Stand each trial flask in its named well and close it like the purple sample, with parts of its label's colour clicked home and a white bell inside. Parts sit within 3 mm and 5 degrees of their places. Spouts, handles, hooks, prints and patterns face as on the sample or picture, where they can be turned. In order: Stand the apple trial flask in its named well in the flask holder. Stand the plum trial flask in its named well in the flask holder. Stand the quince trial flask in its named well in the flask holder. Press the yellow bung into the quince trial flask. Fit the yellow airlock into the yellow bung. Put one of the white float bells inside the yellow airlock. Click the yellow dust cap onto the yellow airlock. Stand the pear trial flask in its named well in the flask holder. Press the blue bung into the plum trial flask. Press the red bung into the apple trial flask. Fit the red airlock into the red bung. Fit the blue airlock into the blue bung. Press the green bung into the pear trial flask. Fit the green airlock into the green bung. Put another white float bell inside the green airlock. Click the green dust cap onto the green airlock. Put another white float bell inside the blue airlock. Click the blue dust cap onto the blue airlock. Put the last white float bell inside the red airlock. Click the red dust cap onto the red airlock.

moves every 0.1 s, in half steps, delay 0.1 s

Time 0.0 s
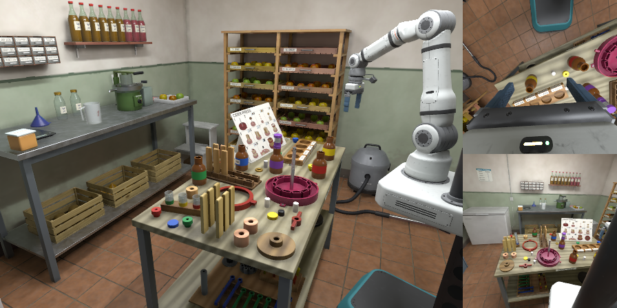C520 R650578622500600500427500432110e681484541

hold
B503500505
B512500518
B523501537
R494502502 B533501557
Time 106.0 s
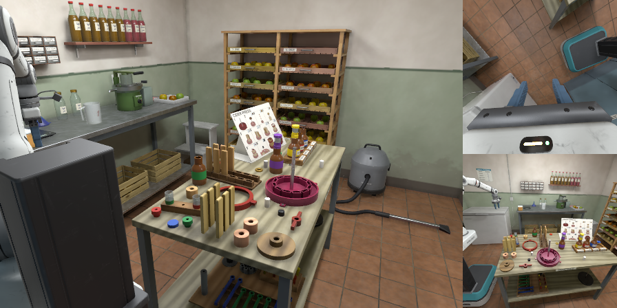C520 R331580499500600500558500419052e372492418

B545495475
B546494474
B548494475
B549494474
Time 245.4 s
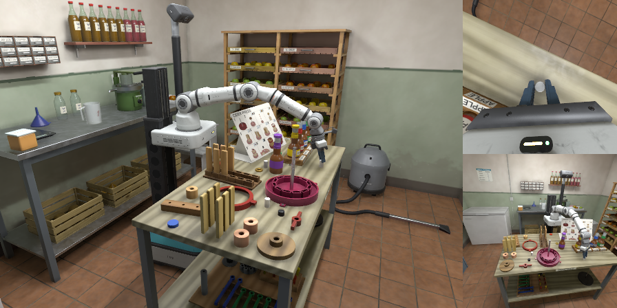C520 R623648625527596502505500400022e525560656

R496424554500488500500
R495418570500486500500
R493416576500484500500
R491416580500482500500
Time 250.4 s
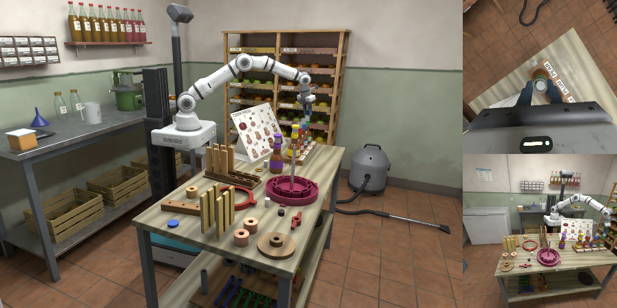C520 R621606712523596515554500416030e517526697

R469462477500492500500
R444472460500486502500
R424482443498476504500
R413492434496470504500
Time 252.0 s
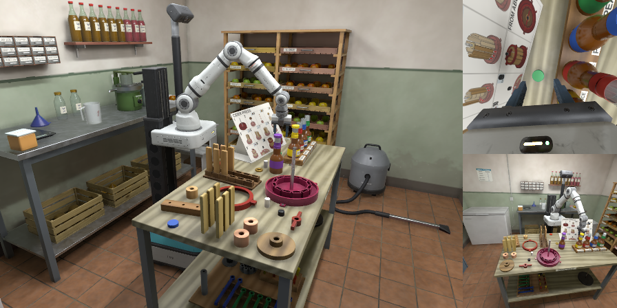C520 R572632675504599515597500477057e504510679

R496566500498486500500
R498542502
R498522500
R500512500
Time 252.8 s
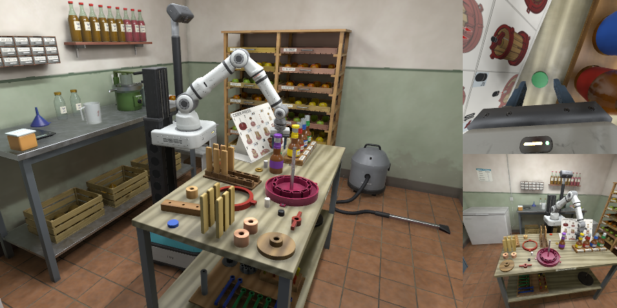C520 R571648674502599514599500488057e511519677

R500526502
R500538502
R500538502498500500500
R500530502
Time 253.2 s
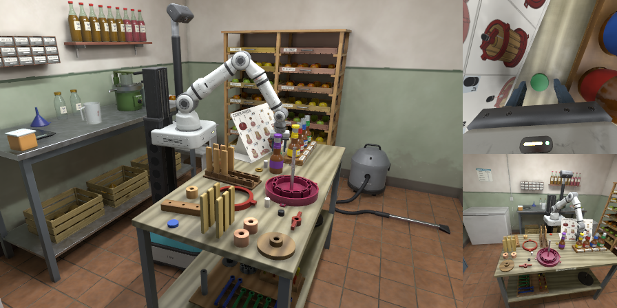C520 R571654674502599514599500488057e513522677

R500516502
hold
R498502500
R500500500
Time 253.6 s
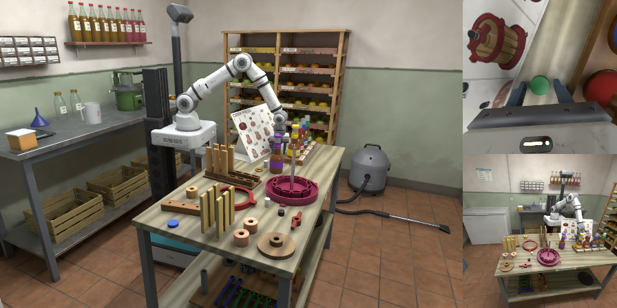C520 R571657675502599513599500488057e515524677

R500500500500500500477
hold
hold
hold
hold
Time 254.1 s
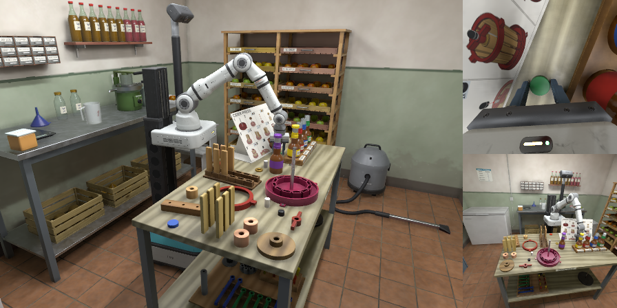C520 R571657675502599513599500488041e515524677

hold
R500500500500500500492
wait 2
R500480500
R500456500
R502426502
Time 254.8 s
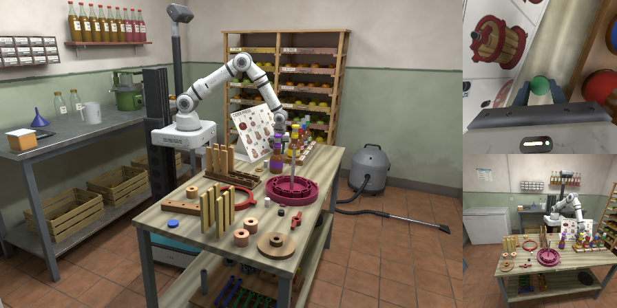C520 R571655675502599513599500488040e515524677

R506406504
R510392506
R516388509
R523388515
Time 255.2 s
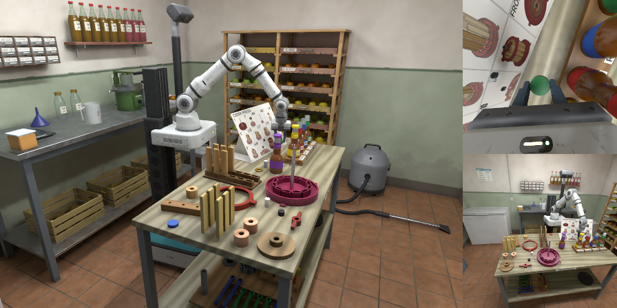C520 R572636676502599513599500488040e507514679

R533394519
R545400526
R557408530
R571420535
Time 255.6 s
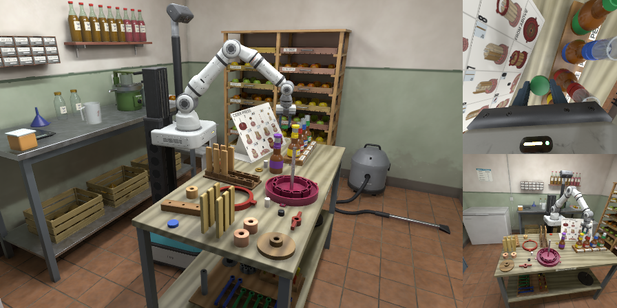C520 R580614680502599513599500488040e501507682

R580430537
R589440536
R592448538
R592460548
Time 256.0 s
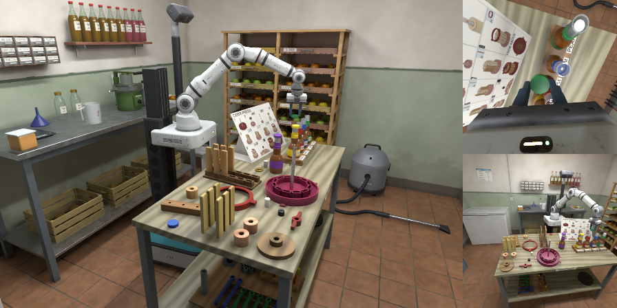C520 R596600687501599513599500488039e506512686

R589474562502500498504
R579488565
R567498563
R546506546500498500500
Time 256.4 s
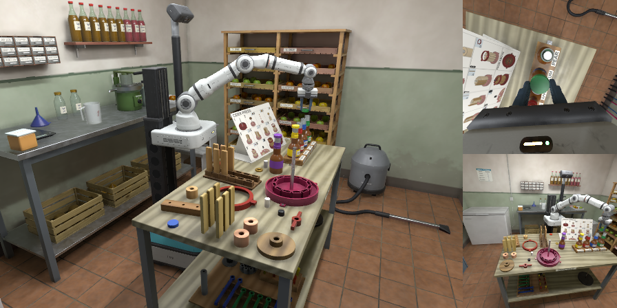C520 R614595699502599514599500488039e518527691

R527512531
R511512514
R504510506
hold
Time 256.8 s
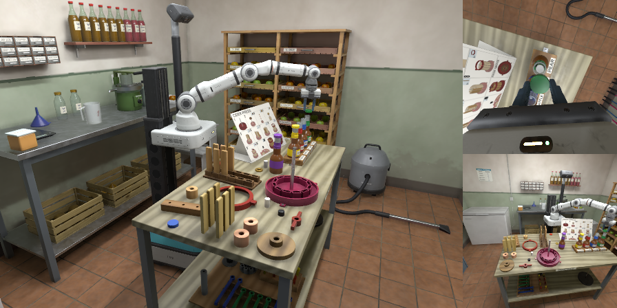C520 R619597705501599514599500488039e525539694

hold
hold
R501506512
R503516524
R505528532
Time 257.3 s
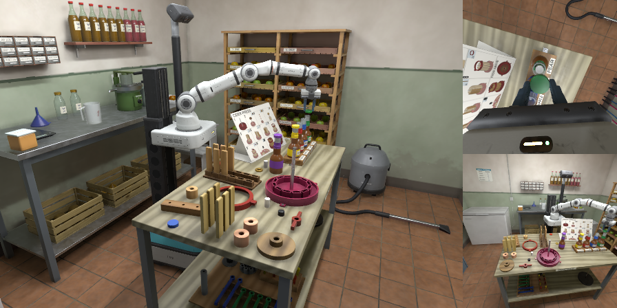C520 R619598705501599514599500488039e525539695

R505532528
R503530518
R500524508
R498518502
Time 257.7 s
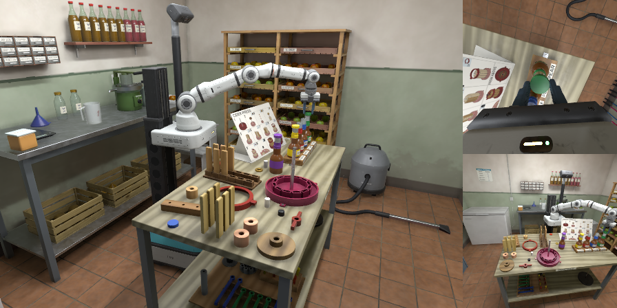C520 R620604711501599514599500488039e526542697

R500518500
hold
hold
R500518500
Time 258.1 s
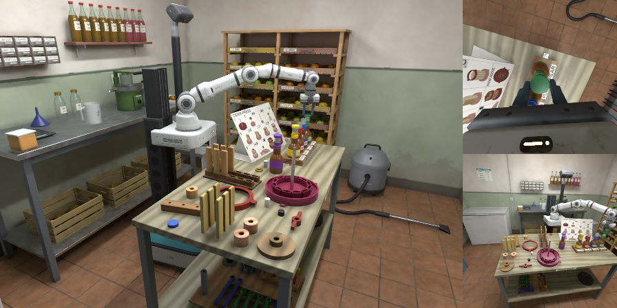C520 R620606711502599514599500488039e526542698

R500524500
R500532502
R500538502
R500538502
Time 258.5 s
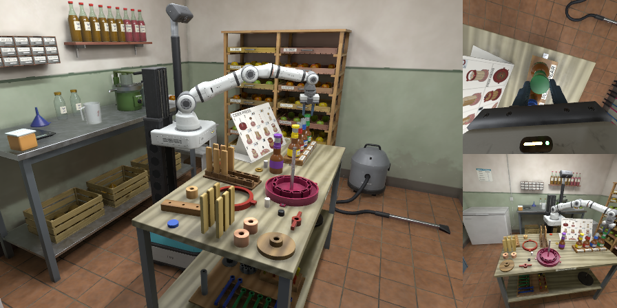C520 R620606711503599514599499488039e526542698

R502536502
R500522500
R500508500
R500506500
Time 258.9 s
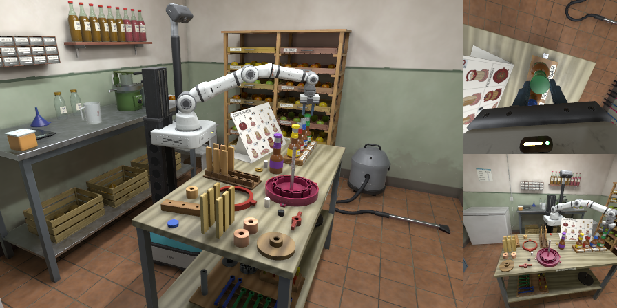C520 R620606711502599514599499488039e526542698

hold
hold
R500498500
R500490498
hold
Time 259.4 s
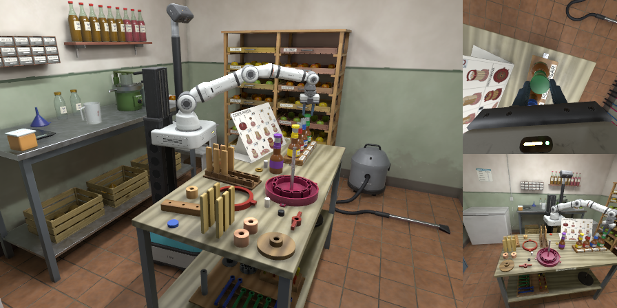C520 R620606711502599514599500488039e526542698

hold
R498492500
hold
hold
R500502500
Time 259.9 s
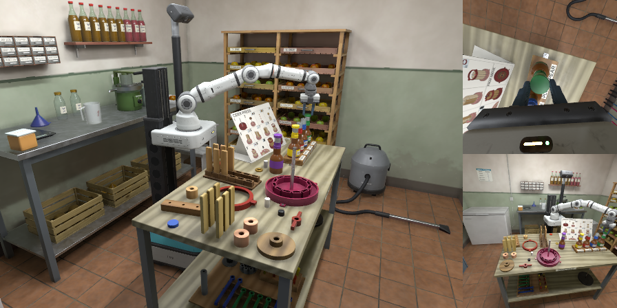C520 R620606711501599514599500488039e526542697

R500508500
R498508500
hold
hold
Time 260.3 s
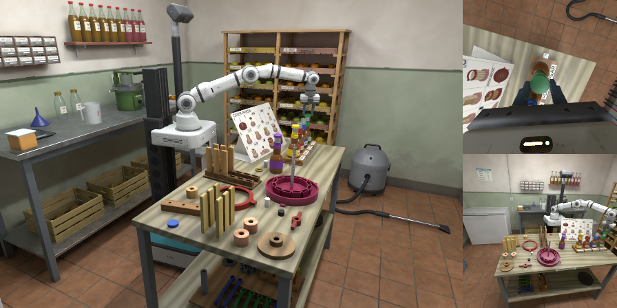C520 R620606711502599514599500488039e526542698

hold
R500504500500500500513
hold
hold
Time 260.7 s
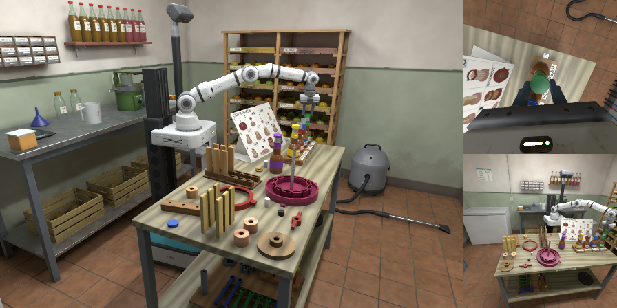C520 R620606711502599514599500488044e526541698

hold
R500500500
hold
hold
R498482500
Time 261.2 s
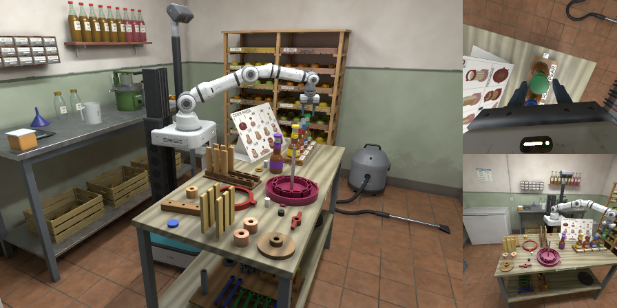C520 R620607711502599514599500488052e526542698

R494464496500498500484
R481452477500494500500
R462456454498486500500
R441466433498476500500
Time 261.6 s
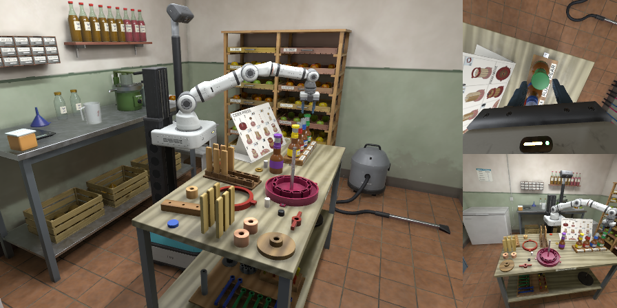C520 R618601709501599514600500490048e525538697

R423480425496468500500
R411500426496462500500
R405516434496460500500
R404534444496460500500
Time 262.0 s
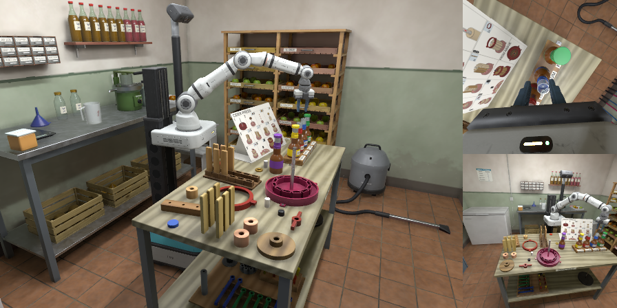C520 R604597695500599512599499511036e513520690

R406546448494462500500
R408554450494462500500
R410556450496462500500
R414560448496460500500
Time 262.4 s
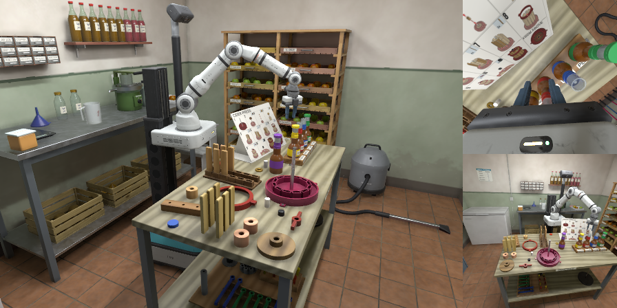C520 R585606684498600508593499538036e502508687

R418560443496460500500
R425560435496460498500
R429556427496462498500
R435552419496462498500
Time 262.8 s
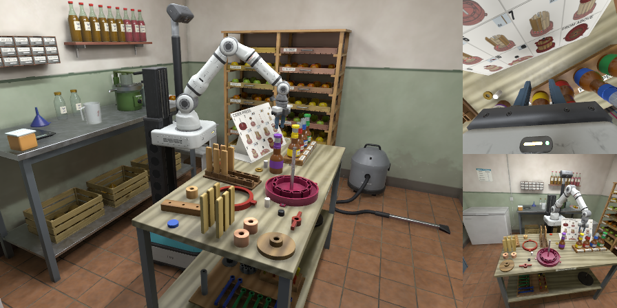C520 R568618673497600505578499562036e497504682

R444550414496462498500
R450546406498460498500
R454544402498460498500
R460540398498462498500
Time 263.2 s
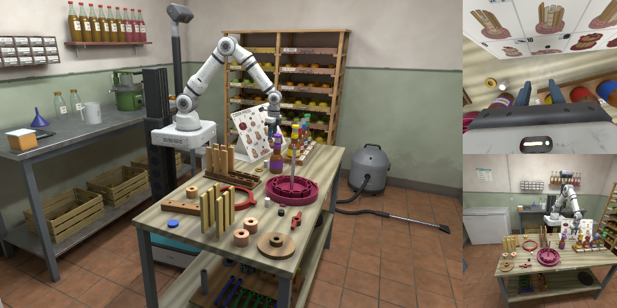C520 R556629655498600502558499581036e495504673

R464538400496464496500
R470536405496470496500
R473534417498476498500
R483528439498486500500
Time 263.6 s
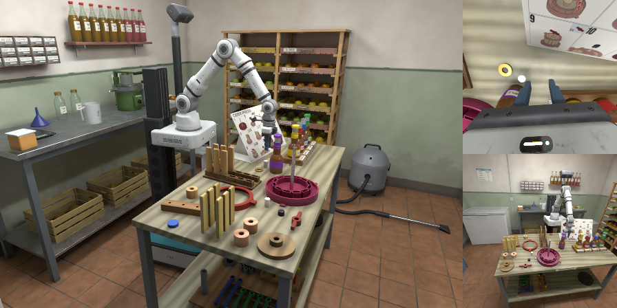C520 R548637635500600500536500593036e494507662

R490520464
R497512482500498500500
R498508492
hold
